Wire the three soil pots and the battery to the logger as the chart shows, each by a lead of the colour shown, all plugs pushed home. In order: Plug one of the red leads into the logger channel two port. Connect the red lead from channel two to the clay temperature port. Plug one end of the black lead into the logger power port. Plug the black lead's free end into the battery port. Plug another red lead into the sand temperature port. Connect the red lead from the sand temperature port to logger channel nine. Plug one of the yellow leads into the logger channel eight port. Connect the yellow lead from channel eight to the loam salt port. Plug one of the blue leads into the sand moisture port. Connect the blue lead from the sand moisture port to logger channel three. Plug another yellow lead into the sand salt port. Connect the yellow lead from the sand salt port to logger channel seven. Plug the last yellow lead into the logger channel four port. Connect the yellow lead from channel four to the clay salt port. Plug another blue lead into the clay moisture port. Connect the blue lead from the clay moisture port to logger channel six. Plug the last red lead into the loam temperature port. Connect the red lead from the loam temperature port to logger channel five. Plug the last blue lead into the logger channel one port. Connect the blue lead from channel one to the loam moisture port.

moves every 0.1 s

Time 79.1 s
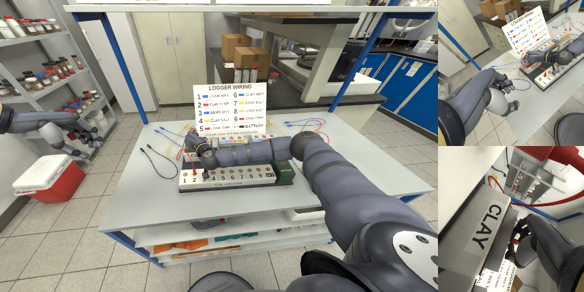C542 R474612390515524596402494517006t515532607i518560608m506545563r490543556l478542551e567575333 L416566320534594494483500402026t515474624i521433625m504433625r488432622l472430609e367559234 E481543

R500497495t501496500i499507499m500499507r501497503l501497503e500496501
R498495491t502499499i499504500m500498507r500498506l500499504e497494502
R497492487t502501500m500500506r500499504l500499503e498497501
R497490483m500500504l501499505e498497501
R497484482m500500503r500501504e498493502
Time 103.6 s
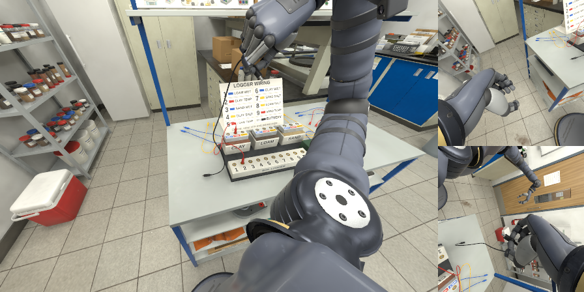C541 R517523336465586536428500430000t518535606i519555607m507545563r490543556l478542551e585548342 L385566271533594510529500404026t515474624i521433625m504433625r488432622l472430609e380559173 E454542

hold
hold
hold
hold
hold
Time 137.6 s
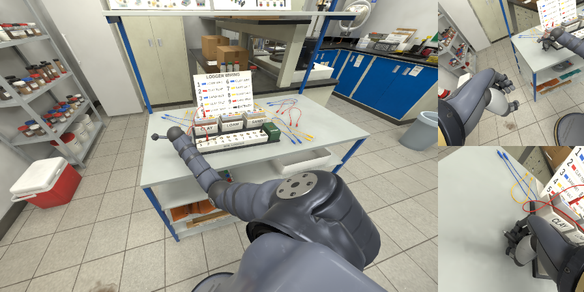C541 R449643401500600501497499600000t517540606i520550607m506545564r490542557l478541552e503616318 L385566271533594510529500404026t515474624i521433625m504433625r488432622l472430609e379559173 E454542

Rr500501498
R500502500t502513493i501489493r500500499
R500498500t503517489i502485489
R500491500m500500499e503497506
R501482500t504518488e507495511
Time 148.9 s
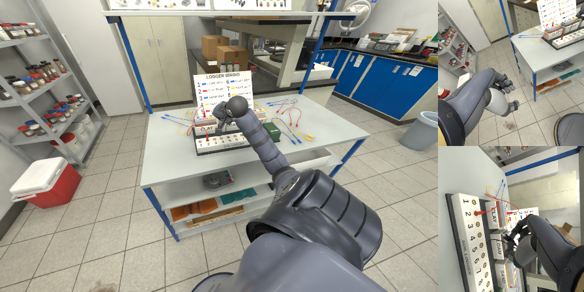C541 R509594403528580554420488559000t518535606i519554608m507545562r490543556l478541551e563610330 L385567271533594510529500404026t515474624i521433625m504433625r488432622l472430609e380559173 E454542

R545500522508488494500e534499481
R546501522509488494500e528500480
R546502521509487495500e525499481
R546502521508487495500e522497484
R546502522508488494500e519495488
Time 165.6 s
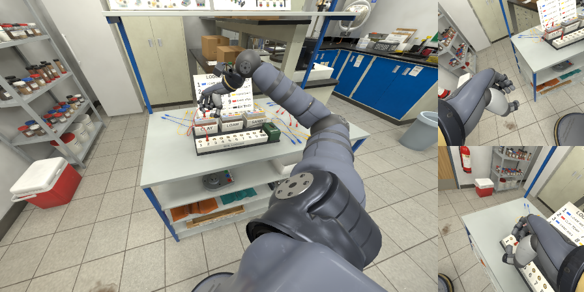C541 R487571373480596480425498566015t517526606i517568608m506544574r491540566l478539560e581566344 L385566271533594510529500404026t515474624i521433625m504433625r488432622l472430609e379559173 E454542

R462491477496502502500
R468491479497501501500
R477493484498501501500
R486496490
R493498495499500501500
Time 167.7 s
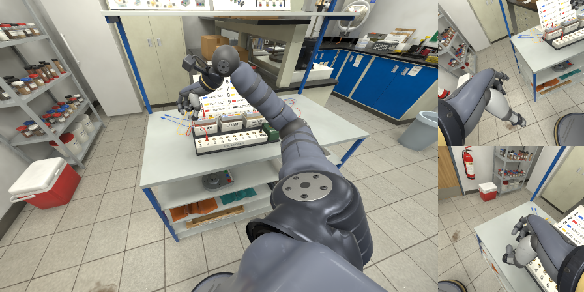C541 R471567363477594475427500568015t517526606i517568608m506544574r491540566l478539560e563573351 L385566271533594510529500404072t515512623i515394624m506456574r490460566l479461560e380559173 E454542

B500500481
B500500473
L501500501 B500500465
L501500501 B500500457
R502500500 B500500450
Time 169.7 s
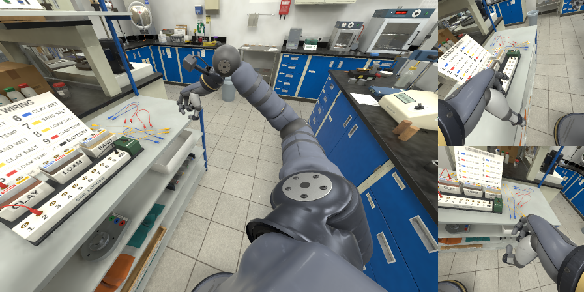C541 R472567363476594475428500569015t517526606i517568608m506544574r491540566l478539560e560572352 L386566272533594510529500404072t515512623i515394624m506456574r490460566l479461559e381559170 E454542

B500500440
B500500446
L500500499 B500500452
R499500499 B500500459
B500500467
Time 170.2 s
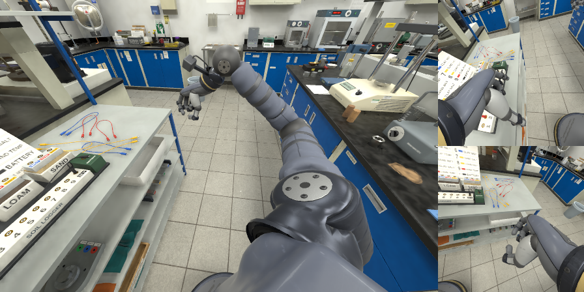C541 R472567363476594475428500569015t517526606i517568608m506544574r491540566l478539560e563572351 L386566272533594510529500404072t515512623i515394624m506456574r490460566l479461559e379559173 E454542

L499500499 B500500475
L499500498 B500500482
R498500499500499500500 L499500498 B500500490
B502500497
B510500498
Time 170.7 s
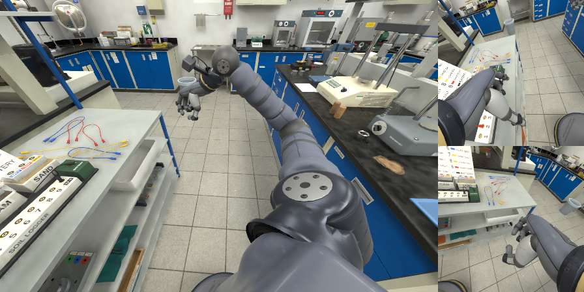C541 R471567363476594475427500568015t517526606i517568608m506544574r491540566l478539560e563573351 L385566271533594510529500404072t515512623i515394624m506456574r490460566l479461559e379559173 E454542

B522500496
R498501503 B535500493
B545500490
B553499488
B558499487
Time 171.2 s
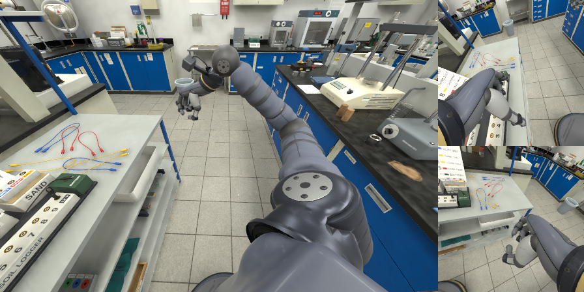C541 R471567363476594475427500568015t517526606i517568608m506544574r491540566l478539560e565573349 L385566272533594510529500404072t515512623i515394624m506456574r490460566l479461559e383559170 E454542

B562499488
B563499487
B561499487
B556499488
B550499490
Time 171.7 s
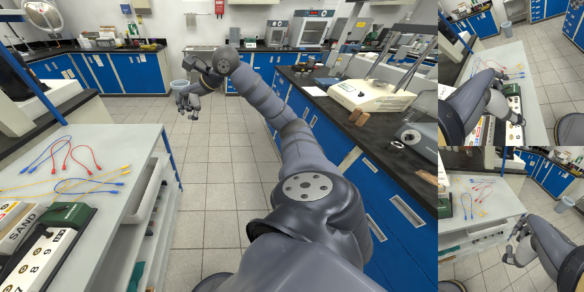C541 R472567362477594475427500568015t517526606i517568608m506544574r491540566l478539560e565573349 L385567271533594510529500404072t515512623i515394624m506456574r490460566l479461559e383559170 E454542

B541500492
B531500495
B519500496
hold
hold
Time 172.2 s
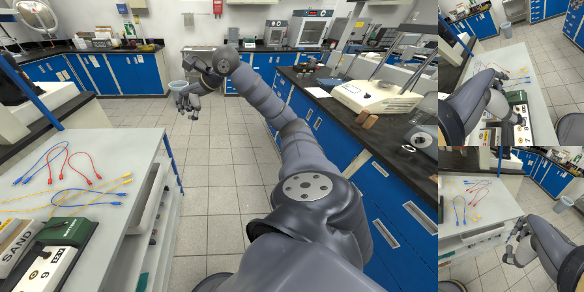C541 R472567362477594475427500568015t517526606i517568608m506544574r491540566l478539560e564573351 L385567271533594510529500404072t515512623i515394624m506456574r490460566l479461559e380559172 E454542

B500500500
hold
E509500
E531500
E561500
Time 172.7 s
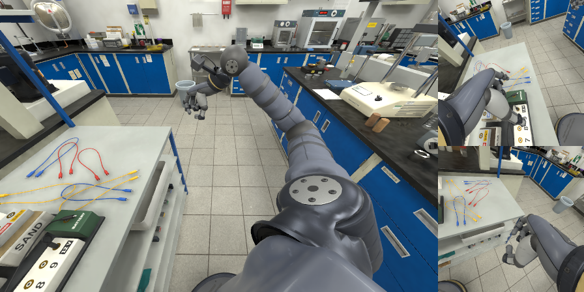C541 R477567364476594476430500571015t517526606i517568608m506544574r491540566l478539560e569573348 L387567276533594508525500403072t515512623i515394624m506456574r490460566l479461559e378559178 E456542

E593500
E620500
E639500
E649500
E649500
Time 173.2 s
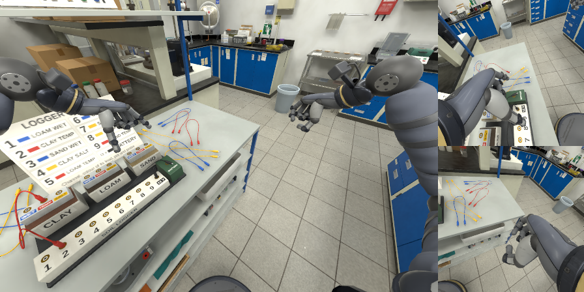C541 R572567346466594499495500600015t517526606i517568608m506544574r491540566l478539560e630573274 L446566341530594484454500411072t515512623i515394624m506456574r490460566l479461559e374559274 E498542

E639500
E620500
E592500
E558500
hold
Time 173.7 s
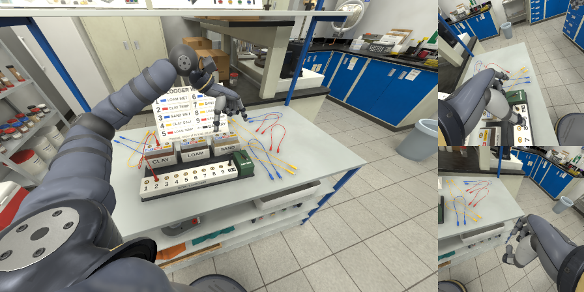C541 R622567293470594517548500588015t517526606i517568608m506544574r491540566l478539560e634573201 L512566354518594471414500448072t515512623i515394624m506456574r490460566l479461559e415559335 E530542

hold
hold
hold
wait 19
L505506508503499502500t500489502i500510502
L510512517506499504500t500484501i500517499
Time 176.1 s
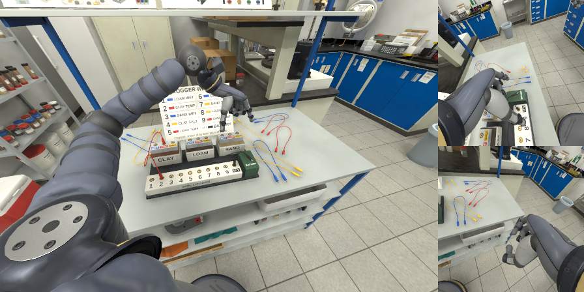C541 R623567290471594517550500587015t517526606i517568608m506544574r491540566l478539560e633573198 L516567355516595472414500450069t515510623i515397624m506456574r490460566l479461559e419559337 E531542

L514517522509498505500t500484497i500516497
L516522525511497506500t500488492i500512489
L515524525512498507500t500488484i500512484
L514525523512498507500t500490486i501511487
L514528523510497506500t501488490i502510493
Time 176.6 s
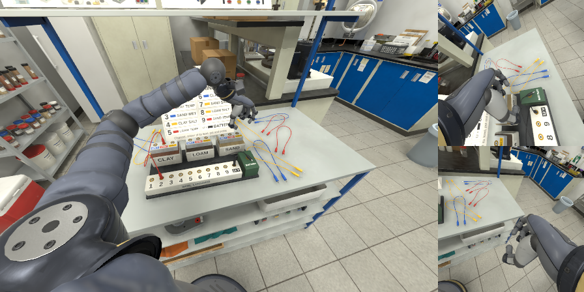C541 R623567290471594517550500587015t517526606i517568608m506544574r491540566l478539560e633573198 L523580369505600491416499447031t516486610i516423609m506456574r490460566l479461559e428561341 E531542

L513530523508498504500t501489496i501509499
L511527520505499502500t501491499i500505500
L508521516t500498500i500504500
L505514510502500500500
L503508505t500501500i500501500
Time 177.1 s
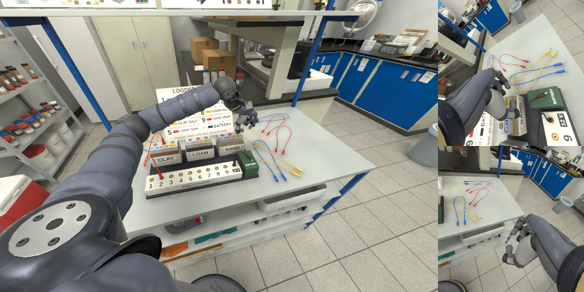C541 R623567290471594517550500587015t517526606i517568608m506544574r491540566l478539560e633573198 L528592379500600499417500445017t517476607i517431608m506456574r490460566l479461559e434566342 E531542

L501504502t500501500i500501500
Lt500497498i501505498m500500498r500500499l500500499
L500500500t500499499i500501499m499500500r501500500l500501500
Lt500495499i500503499m500500499r500500498l500500499
Lt500499501i499497501m500500501r500500501l500500501
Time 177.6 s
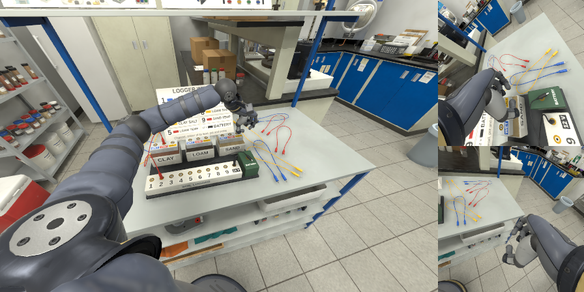C541 R623567290470594517550500587015t517526606i517568608m506544574r491540566l478539560e633573198 L529594380500600500417500445014t517474606i518434607m506457573r491460565l479461559e435566342 E531542

hold
L500501499r500500501
L502508495
L505518491500500501500e499504499
L507527489
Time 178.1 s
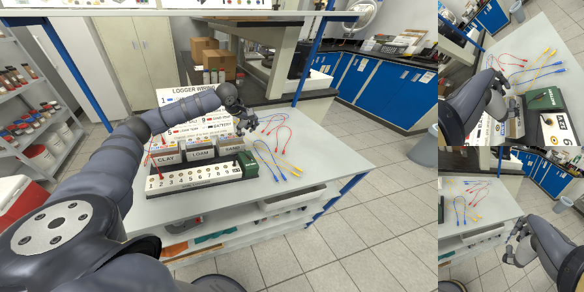C541 R623567290470594517550500587015t517526606i517568608m506544574r491540566l478539560e633573198 L530598378500600500417500445015t517474606i517432608m506457574r490460566l479461560e435567342 E531542

L507532488
L507536488
L506536489
L505531491500501500500
L503524494
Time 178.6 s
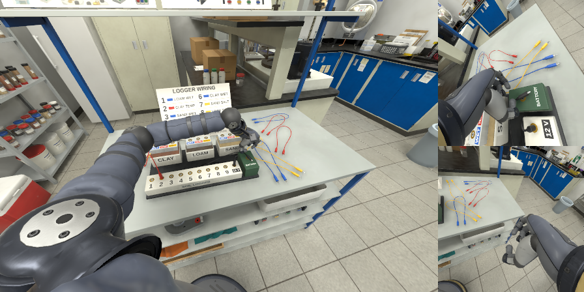C541 R623567290471594517550500587015t517526606i517568608m506544574r491540566l478539560e633573198 L534616372499600500416499446015t517474606i517432608m506457574r490460566l479461560e435575341 E531542

L501519497
L500517499
L500513500
L500509500
L500505500
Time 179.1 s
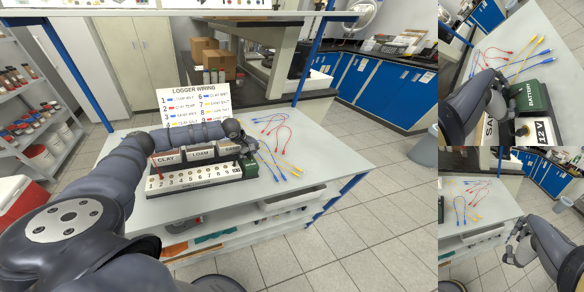C541 R623567290471594517550500587015t517526606i517568608m506544574r491540566l478539560e633573198 L534625371499600500416499446015t517474606i517432608m506457574r490460566l479461560e436579340 E531542

L500503500
hold
hold
hold
L500501499t501495500i501505500
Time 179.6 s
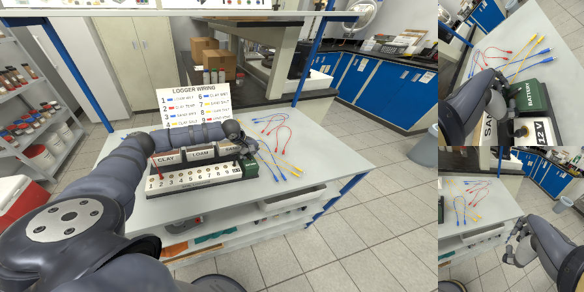C541 R623567290471594517550500587015t517526606i517568608m506544574r491540566l478539560e633573198 L534626371499600500416499446015t517474606i517432608m506457574r490460566l479461560e436579339 E531542

L500502499500500499500
hold
Li500504501
Li500504500
Lt500499500i500505500
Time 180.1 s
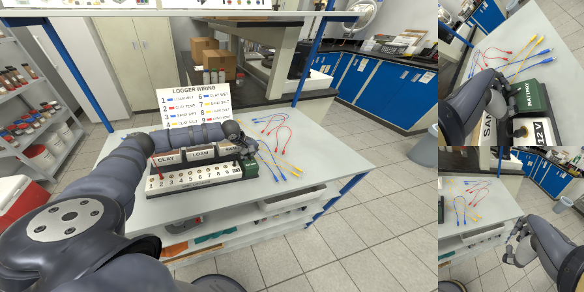C541 R623567290471594517550500587015t517526606i517568608m506544574r491540566l478539560e633573198 L534626371501600500416500446006t518469606i518439608m506457574r490460566l479461560e435580339 E531542

Lt500497500i501505500
Lt500496500
Li501504501
Lt500500499i500501499
Lt500497497i500504497m500500498r500500498l500500498
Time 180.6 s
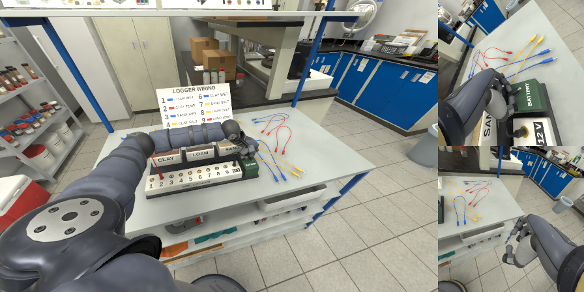C541 R623567290471594517550500587015t517526606i517568608m506544574r491540566l478539560e633573198 L534626371501600500416501446002t518466607i519443608m506457574r490460566l479461560e435580339 E531542

Lt501493495i501507495m500500497r500500497l501500497
Lt501492496m500500497r500500497
Lt501492497i501508497m500500497r500500497l501499497
Lm500500497r500500497
Lm500500497r500500497l500500498
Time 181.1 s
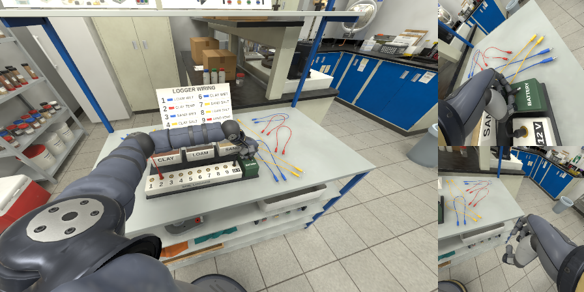C541 R623567290470594517550500587015t517526606i517568608m506544574r491540566l478539560e633573198 L534626371500600500416500446000t518465605i519444607m506456569r490460562l479460556e435580339 E531542

L499500500t501490495i502510495m500500497r500500497l500500498
L499497500t502484491i503515491m500500497l500500498
L500492500t502483491i503516490m500500497r500499497l500499498
L501484500t502482491i503516490m500500497l500499498e500491503
L500478500t502483491i503517489m500499498e500488504
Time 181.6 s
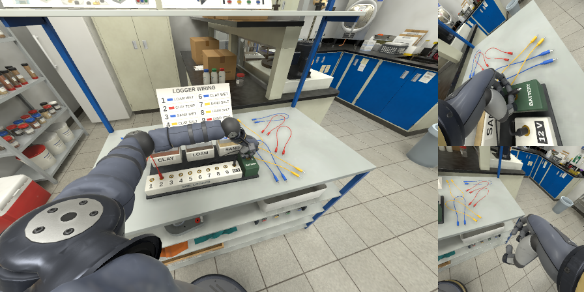C541 R623567290471594517550500587015t517526606i517568608m506544574r491540566l478539560e633573198 L534622371500600500416500446000t517464605i519444607m506456565r490459558l479459552e435578340 E531542

L500472500m500499498r499499499l500499499e501487504
L500468500502501501500
L500467500506503504500
L500470499509505506500r500499499l500500499
L501480499512506507500
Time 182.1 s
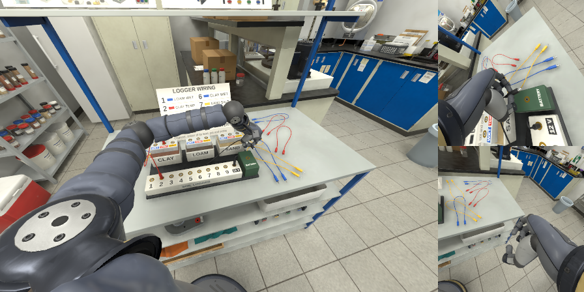C541 R623567290471594517550500587015t517526606i517568608m506544574r491540566l478539560e633573198 L534607371497600506414500448000t517464605i519444608m506455563r490458557l478458551e437570342 E531542

L501491500514506507500
L500496500514506507500
L500498499514506507500
L500499499514506507500
L500500499514506507500
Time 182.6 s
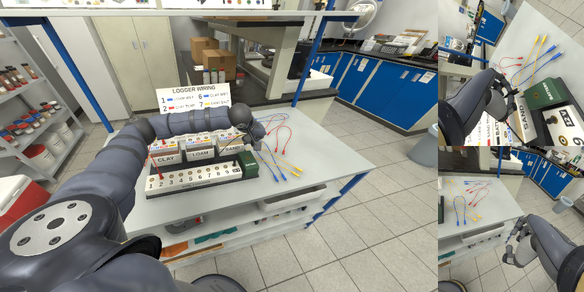C541 R623567290471594517550500587015t517526606i517568608m506544574r491540566l478539560e633573198 L534603372484592536408500460000t517464605i519444608m506455563r490458556l478458551e439568343 E531542

L500500498514506506500
L500501499515505506500
L500502499515504506500
L499502499515505505500
L499503499515505505500
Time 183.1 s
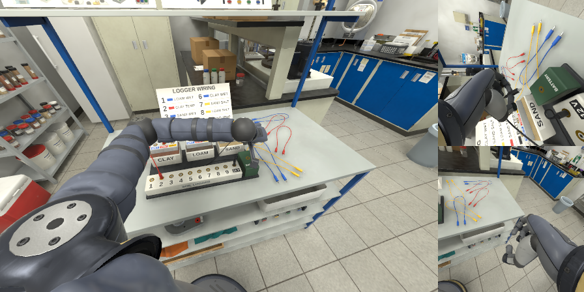C541 R623567290470594517550500587015t517526606i517568608m506544574r491540566l478539560e633573198 L533602372479576562405499469000t517464605i519444608m506455563r490458556l478458551e440568343 E531542

L499503499516504505500e502501500
L499504499516503504500
L499505500515503504500
L499507501513503503500t503484492i503517488r500499500
L499507502511502502500
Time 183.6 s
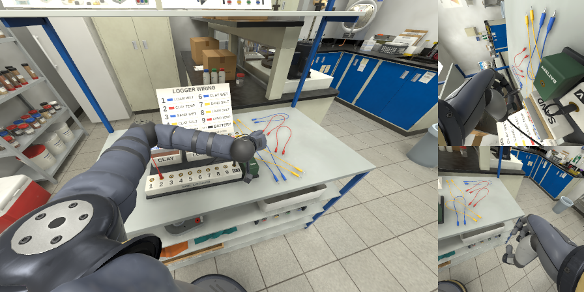C541 R623567290470594517550500587015t517526606i517568608m506544574r491540566l478539560e633573198 L533604373479554582403500475000t517464605i519444608m506455563r490457556l478458551e441571343 E531542

L499508501507501501500
L499506501504501501500
hold
hold
hold
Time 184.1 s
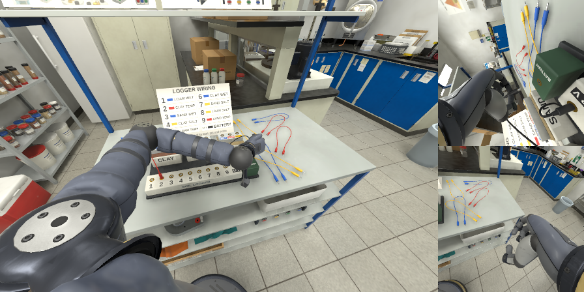C541 R623567290470594517550500587015t517526606i517568608m506544574r491540566l478539560e633573198 L532607374479547586403500477000t517464605i519444608m506455563r490457556l478458551e441573343 E531542

L500506500504500499500i503518487
L500512500509500499500
L500515500512499500500
L499516500513499500500
L500515499512500500500e506510498
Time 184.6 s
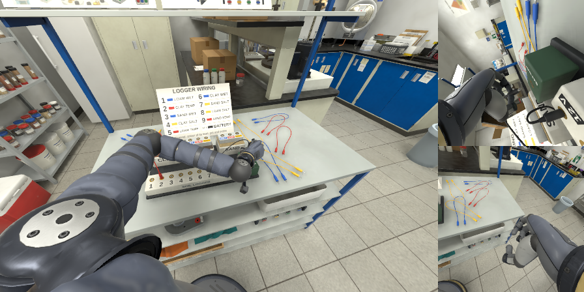C541 R623567290471594517550500587015t517526606i517568608m506544574r491540566l478539560e633573198 L532612374479533592403504476000t517464606i519444608m506455563r490457556l478458551e442579341 E531542

L500511499510500500500e505509498
L500506500e502505499
hold
hold
hold
L500503499500500501500
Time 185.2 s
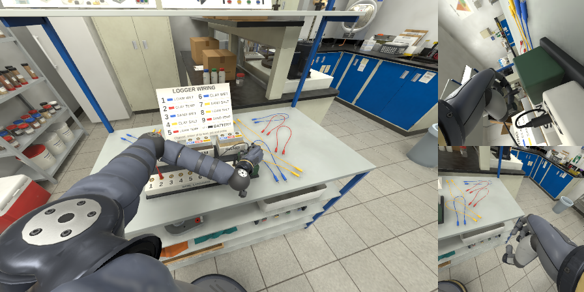C541 R623567290470594517550500587015t517526606i517568608m506544574r491540566l478539560e633573198 L532615374479524595403506476000t517464606i519444608m506455563r490457556l478458551e444581341 E531542

L500506499
L500506499
L500504500
L500503500
L499503500
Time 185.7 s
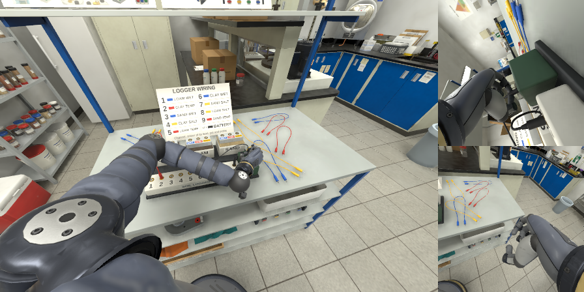C541 R623567290470594517550500587015t517526606i517568608m506544574r491540566l478539560e633573198 L533617374478524595403506477000t517464605i519444608m506455563r490457556l478458551e445582340 E531542

L499504500
L499505500t504484492
L500505498
L500505496
L500505495
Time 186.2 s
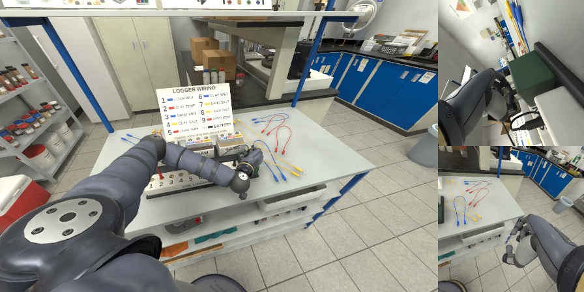C541 R623567290471594517550500587015t517526606i517568608m506544574r491540566l478539560e633573198 L533618374478524595403506476000t517464606i519444608m506455563r490457556l478458551e445583340 E531542

hold
hold
L499505499
hold
hold
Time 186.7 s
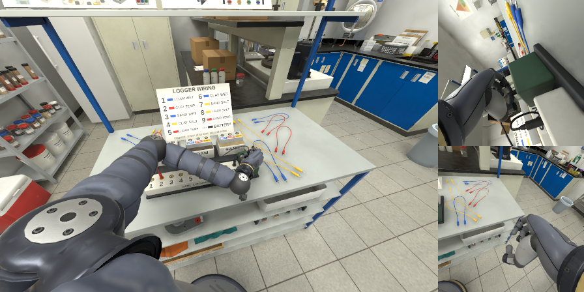C541 R623567290471594517550500587015t517526606i517568608m506544574r491540566l478539560e633573198 L533618373478524595403506476000t517464606i519444608m506455563r490457556l478458551e445583340 E531542

L499505501
L499505503
L498505505
L497505507
L497505507500500501500
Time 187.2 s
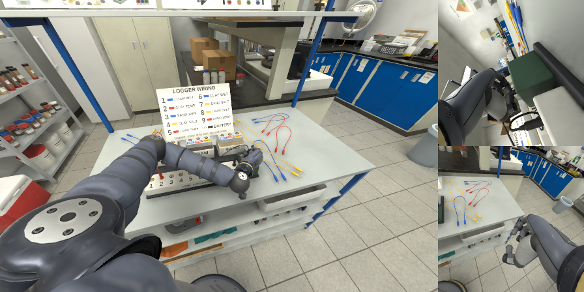C541 R623567290471594518550500587015t517526606i517568608m506544574r491540566l478539560e633573199 L533618375479524595403506477000t517464605i519444608m506455563r490457556l478458551e445583341 E531542

hold
L498501503
L498495503499500501500
L499488502496500501500t504484493i504518486
L499483501493500500500
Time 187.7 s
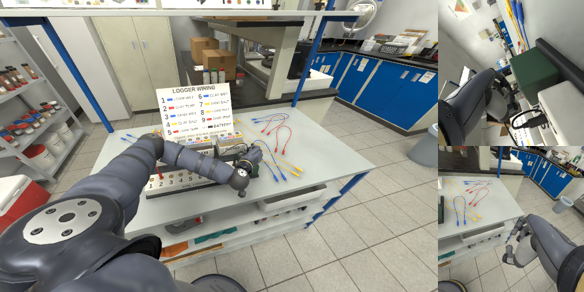C541 R623567290470594517550500587015t517526606i517568608m506544574r491540566l478539560e633573198 L532616375478527594403504477000t519464606i519444607m506455563r490457556l478458551e443581340 E531542

L500481499490501500500
L500481499488501500500e495483504
L500484499489500500500e497483504
L500488499491500500500
L500492499494500500500
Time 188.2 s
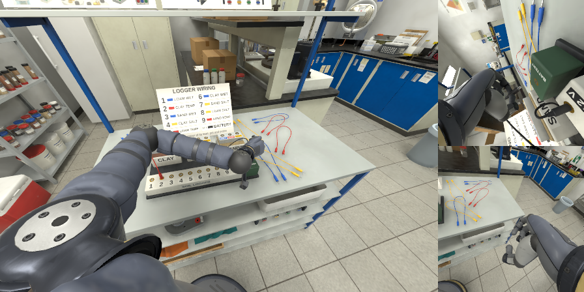C541 R623567290470594517550500587015t517526606i517568608m506544574r491540566l478539560e633573198 L532608374479544587403500477000t520465606i519445607m506455563r490457556l478458551e441574342 E531542

L500495499496500500500
hold
hold
hold
L500505500504500502500
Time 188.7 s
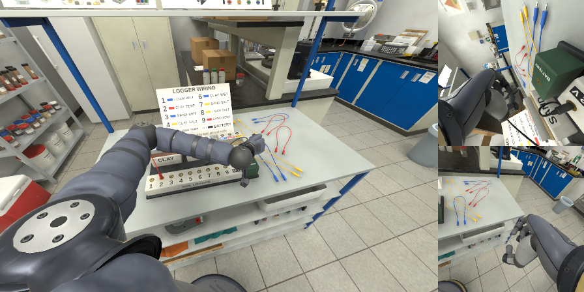C541 R623567290470594517550500587015t517526606i517568608m506544574r491540566l478539560e633573198 L532607374479547586403499477000t520465606i519445607m506455563r490457556l478458551e441572343 E531542

L500511501508501505500
L500515501510501507500
L500517501512500507500
L500515500511500506500
L500512500508500505500t500484492
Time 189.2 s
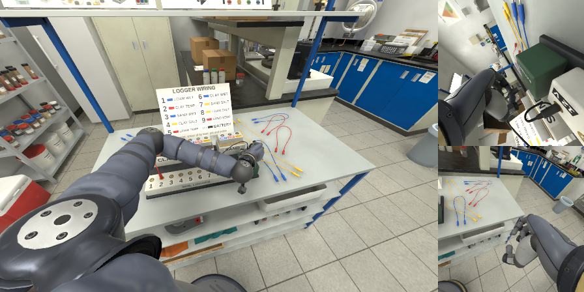C541 R623567290471594517550500587015t517526606i517568608m506544574r491540566l478539560e633573198 L532614375476528593403492477000t520465606i519445607m506455563r490457556l478458551e445578342 E531542

L500506500504500503500
hold
hold
L499503500500500502500
L499506499500500503500
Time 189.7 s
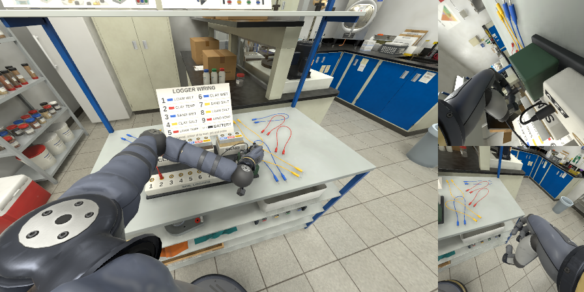C541 R623567290471594517550500587015t517526606i517568608m506544574r491540566l478539560e633573198 L532616375475524594403489477000t520465606i519445607m506455563r490457556l478458551e446579342 E531542

L500506499
L500504500
L500503500
L499504500
L499505500
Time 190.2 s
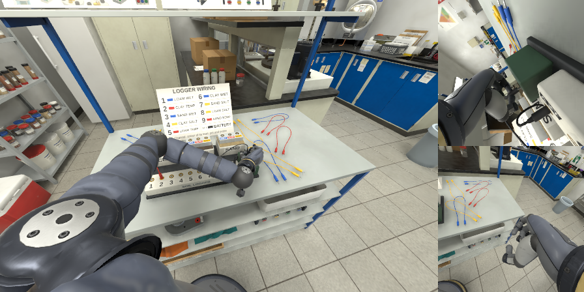C541 R623567290471594517550500587015t517526606i517568608m506544574r491540566l478539560e633573198 L532617375474523594404488477000t519465606i519445607m506455563r490457556l478458551e446580342 E531542

L500506500
L500506498e502499501
L500506495
L500507495
hold
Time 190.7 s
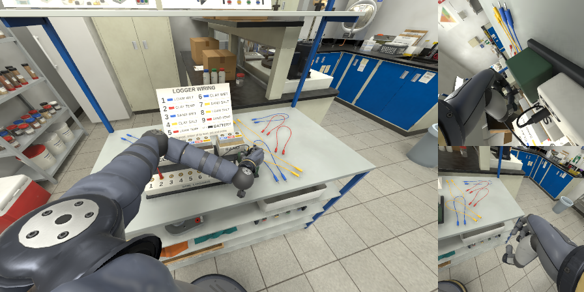C541 R623567290470594517550500587015t517526606i517568608m506544574r491540566l478539560e633573198 L533617374475523594403488477000t517464606i519444607m506455563r490457556l478458551e447579342 E531542

L499507498
hold
hold
hold
L497507501
